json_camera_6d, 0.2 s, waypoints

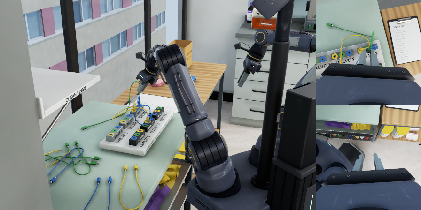R 372 -101 1664, -36 83 43, 17 -39 90, 30. L -80 -73 1735, -41 66 63, 60 -32 73, 11. Base. Camera 788, -1 -92 -40
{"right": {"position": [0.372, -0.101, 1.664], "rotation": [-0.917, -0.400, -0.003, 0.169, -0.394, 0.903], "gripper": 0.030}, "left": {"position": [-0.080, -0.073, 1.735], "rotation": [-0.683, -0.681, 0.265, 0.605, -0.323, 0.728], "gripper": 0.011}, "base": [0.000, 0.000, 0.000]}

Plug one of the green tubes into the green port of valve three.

{"right": {"position": [0.372, -0.101, 1.664], "rotation": [-0.917, -0.400, -0.004, 0.169, -0.395, 0.903], "gripper": 0.030}, "left": {"position": [-0.092, -0.050, 1.755], "rotation": [-0.686, -0.679, 0.261, 0.599, -0.324, 0.733], "gripper": 0.000}, "base": [0.000, 0.000, 0.000]}
